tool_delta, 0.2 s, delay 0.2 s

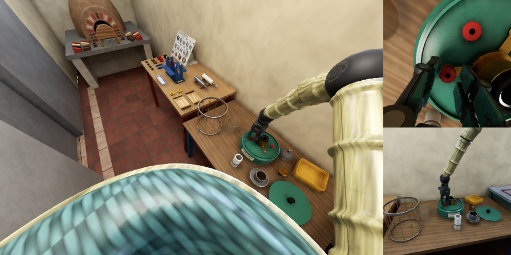R 450 788 518, 0 100 0, 72 0 -70, 34. Base. Camera 1621, 0 80 61, 100 0 0

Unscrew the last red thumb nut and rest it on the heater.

R499501518500500500500 B500500500
